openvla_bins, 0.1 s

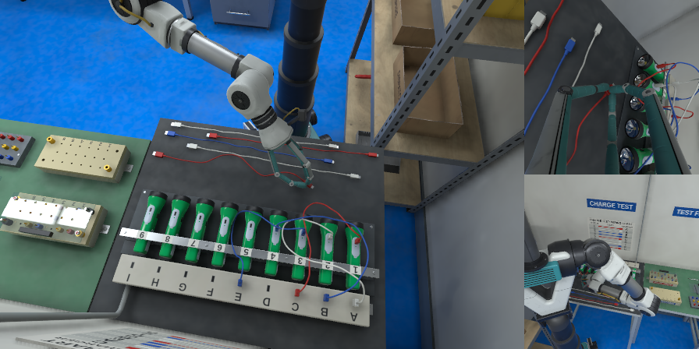R 123 19 819, 54 72 43, -31 65 -69, 3, tips 0 -12 199, 1 0 197, -9 7 199. Base. Camera 1594, 0 -42 -91

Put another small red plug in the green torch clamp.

122 130 126 128 135 141 0 128 128 128 128 128 128 128 128 128 128 128 128
